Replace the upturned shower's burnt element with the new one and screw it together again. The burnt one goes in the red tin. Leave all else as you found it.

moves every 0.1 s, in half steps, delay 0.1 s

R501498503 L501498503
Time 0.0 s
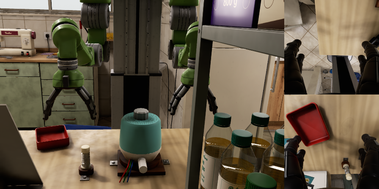C516 R442576447500600500600500509126t518426647i518574647m482574647r482426647e445538520 L544576464500600500400500491126t518574647i518426647m482426647r482574647e544541537

R501494503 L499494502
R499484502e501486498 L499484502e501486498
R499470502e499472497 L499470502e501472498
R501454503e501458498 L501456503e501460498
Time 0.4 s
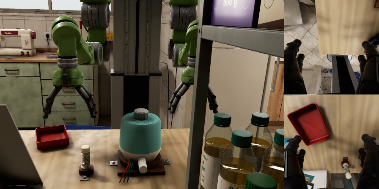C516 R442572447500600500600500509126t518426647i518574647m482574647r482426647e445534520 L544572464500600500400500491126t518574647i518426647m482426647r482574647e544537536

R501448503e501452498 L501448503e501456498
R501450503e501452498 L501448503e501456498
R499452502e499454497 L501452503e501456498
R499454502e501456498 L499454502e501458498
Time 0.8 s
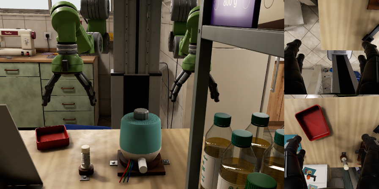C516 R442562447500600500600500509126t518426647i518574647m482574647r482426647e445524520 L544561464500600500400500491126t518574647i518426647m482426647r482574647e544527536

R499454502e501456498 L499454502e501458498
R501454503e501454498 L499454502e501458498
R501454503e501454498 L501454503e501456498
R501454503e501456498 L501454503e501456498
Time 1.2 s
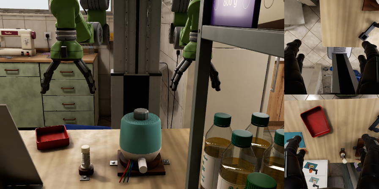C516 R442552447500600500600500509126t518426647i518574647m482574647r482426647e445514520 L544552464500600500400500491126t518574647i518426647m482426647r482574647e544517536

R500460504e500462500 L501462503e500460500
R499474502e500474500 L501474503e500472500
R499490502
hold
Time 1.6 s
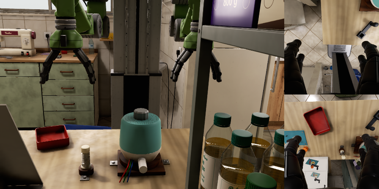C516 R442546447500600500600500509126t518426647i518574647m482574647r482426647e445508520 L544546465500600500400500491126t518574647i518426647m482426647r482574647e544511537

L499498502
Re501500498 Le500498500
hold
B501499500
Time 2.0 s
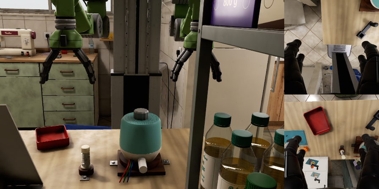C516 R442546447500600500600500509126t518426647i518574647m482574647r482426647e445508520 L544546464500600500400500491126t518574647i518426647m482426647r482574647e544511537

B506491503
B514480506
B520472508
B520473507
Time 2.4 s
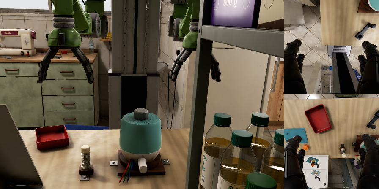C516 R439545442500600500599500510126t518426647i518574647m482574647r482426647e439508514 L540546461499600500401499490126t518574647i518426647m482426647r482574647e538511531

B513482505
hold
hold
hold
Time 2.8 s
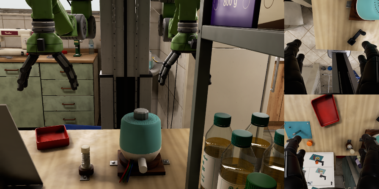C516 R433547435501600501599499511126t518426647i518574647m482574647r482426647e435508510 L534546455501600501401501489126t518574647i518426647m482426647r482574647e534511529

hold
hold
hold
hold
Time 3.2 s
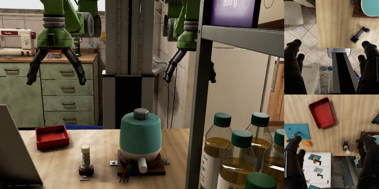C516 R436545438500600500599500511126t518426647i518574647m482574647r482426647e436508510 L537546458500600500401500489126t518574647i518426647m482426647r482574647e535511529

hold
hold
hold
R508496506t500505500i500495500m500495500r500505500 L499498502500506500500t500494500i500506500m500506500r500494500
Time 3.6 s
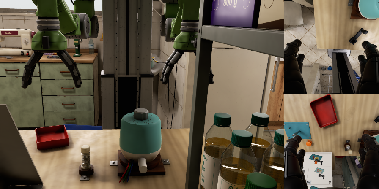C516 R434546436500600500599500511126t518426647i518574647m482574647r482426647e435508510 L536546456500600500401500489126t518574647i518426647m482426647r482574647e534511529

R507502499500496500500t500511500i500489500m500489500r500511500 L488502488500512500500t500489500i500511500m500511500r500489500
R508510493500494500500t500511500i500489500m500489500r500511500 L473502472500520500500t500489500i500512500m500512500r500488500
R510514492500492500500t500509499i500489499m500489499r500511499 L464502464500528500500t500491500i500511500m500511500r500489500
R511512494500492500500t500506500i500489500m500489500r500511500 L458500461500532500500t500494500i500511500m500511500r500489500
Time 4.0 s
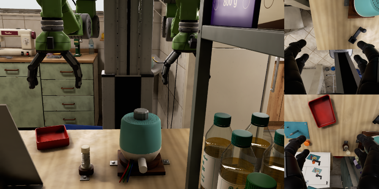C516 R437548435500600500599500515105t518439647i518560647m482560647r482440647e436509509 L531547451500600501400500504105t518561647i518440647m482440647r482560647e533510523

R514508498500492500500t500505500i500489500m500489500r500511500 L460500467499532502500t500495500i500511500m500511500r500489500
R516506498498492499500t500506500i500488500m500488500r500512500 L461498469497532501500t500495500i500511500m500511500r500489500e487490466
R518508499498492499500t500507500i500489500m500489500r500511500 L462498467497532501500t500493500i500511500m500511500r500489500e485484465
R516510498500492500500t500508500i500489500m500489500r500511500 L463500466499532502500t500492500i500511500m500511500r500489500e485480465
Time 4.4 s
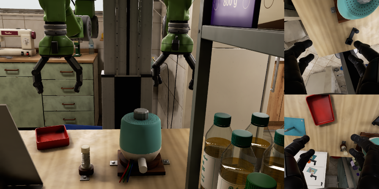C516 R440550434500600500598500521083t518447647i518546647m482546647r482454647e437511508 L522547443500600501404500527084t518554647i518453647m482453647r482547647e530507516

R515512496500492500500t500508500i500488500m500488500r500512500 L462502463499532502500t500491500i500512500m500512500r500488500
R513512495500492500500t500509500i500489500m500489500r500511500 L460502462497532501500t500491500i500512500m500512500r500488500
R515512496498490499500t500509500i500495500m500495500r500505500 L459500464497534501500t500491500i500505500m500505500r500495500
R515510496497490501500t500509500i500496500m500496500r500504500 L461500465497532501500t500492500i500505500m500505500r500495500
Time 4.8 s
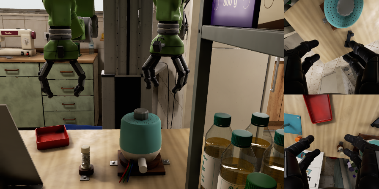C516 R443553433500600500596500527060t518458647i518534647m482534647r482466647e438512507 L514548434500600501413499550060t518542647i518466647m482466647r482534647e526504508

R514510498499492502500i500499500m500499500r500501500 L463500466497532501500t500489500
R516508498500492500500t500507499i500487497m500487497r500513497 L463500466497532501500t500497499i500507499m500507499r500493499
R516510498498492499500t500502500i500499500m500499500r500501500 L465500466497532501500t500488497i500521494m500521494r500479494
R512508497498494499500t500503500i500497500m500497500r500503500 L468500470497528501500t500497500i500501500m500501500r500499500
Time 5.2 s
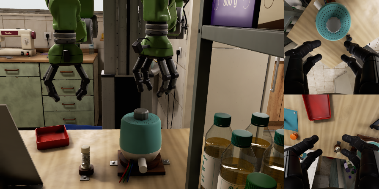C516 R446556432500600500594500533045t518466646i518527646m482527646r482473646e439514507 L506548426500600501428500569041t518532646i518475645m482475645r482525645e522499500

R510506498500494500500t500502500i500505501m500505501r500495501 L475500478497522501500t500498501i500494501m500494501r500506501
R506502501t500502500 L487498490
L496498498499504502500
Le502488501
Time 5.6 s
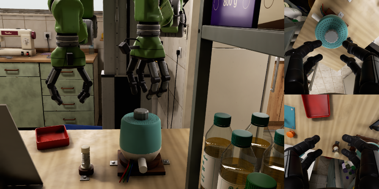C516 R447557431500600500593500536048t518468646i518531646m482531646r482469646e440514506 L502548422500600501435499576044t518530647i518470646m482470646r482530646e520494497

hold
hold
hold
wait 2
R500498504
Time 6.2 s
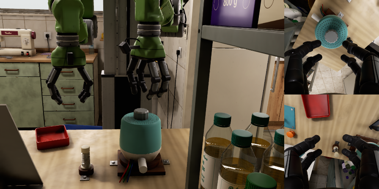C516 R447557431500600500593500536048t518468646i518532646m482532646r482468646e440514506 L502548422500600500435499576045t518530647i518470646m482470646r482530646e520494497

hold
hold
hold
Re500502496 L498508499498504499500e497496497
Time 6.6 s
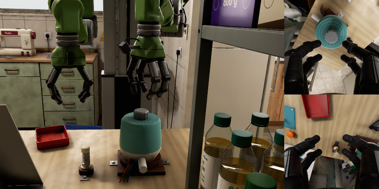C516 R447557432500600500593500536048t518468646i518532646m482532646r482468646e440514506 L502548422500600500435499576045t518530647i518470646m482470646r482530646e520493497

L492518494498508499500e495500491
L486532492500514500500e492502488
L484542491499518502500e491504485
L489542491497516501500e493506490
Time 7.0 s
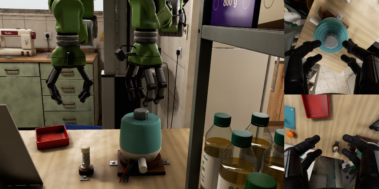C516 R447557431500600500593500536048t518468646i518532646m482532646r482468646e440515506 L500555420500600500443499582045t518530647i518470646m482469646r482530646e519493495

L496540498498512499500e496510494
L499530502498508499500e499510497
L501520503e501508498
L501510503499502502500e501504498
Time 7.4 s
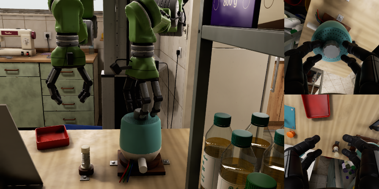C516 R447557431500600500593500536048t518468646i518532646m482532646r482468646e440515506 L499561419500600500448500585045t518530647i518470646m482469646r482531646e518495494

Le501502498
hold
Lt500497500i500502500m500502500r500498500
Lt500491500i500508500m500508500r500492500
Lt500488500i500511500m500511500r500489500
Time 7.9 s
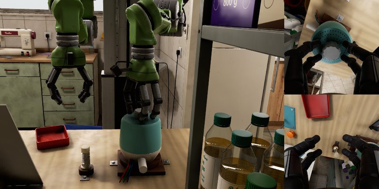C516 R447557431500600500593500536048t518468646i518532646m482532646r482468646e440515506 L499562419500600500449500586044t518530647i518470646m482470646r482530646e518496494

Lt500487499i500511500m500511500r500489500
Lt500494500i500511500m500511500r500489500
Lt500500499i500504500m500504500r500496500
Lt500498500i500501500m500501500r500499500
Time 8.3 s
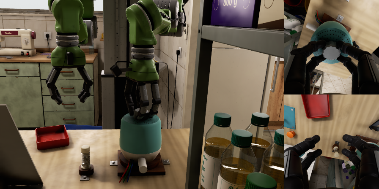C516 R447557432500600500593500536048t518468646i518532646m482532646r482468646e440515506 L499562419500600500449500586020t518518647i518481647m482481647r482518647e518496495

Lt500487495i500515494m500515494r500485494
Lt500477490i500530485m500530485r500470485
Lt500472484i500538477m500538477r500462477
Lt500475487i500536480m500536480r500465480
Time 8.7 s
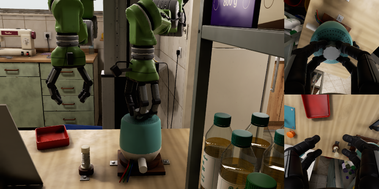C516 R447557431500600500593500536048t518468646i518532646m482532646r482468646e440515506 L499563419500600500449500586014t519514645i518484646m482484646r482515645e518496495

Lt499477488i500535481m500534481r500467481
hold
Li500534481
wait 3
L502494505
L502492505
hold
L502492505498500499500
